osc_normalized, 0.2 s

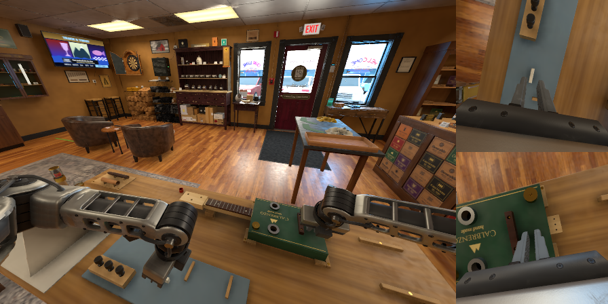R 519 -200 62, 41 -6 -91, -13 -99 0, 12. L 315 217 74, 3 35 -94, 99 -12 -1, 21. Base. Camera 129 17 515, 88 16 -44, 18 -98 0

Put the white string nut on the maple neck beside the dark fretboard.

[0.000, 0.000, 0.000, 0.000, 0.000, 0.000, 0.79, 0.003, 0.004, -0.004, 0.000, 0.000, 0.000, 0.63, 0.000, 0.000, 0.000]
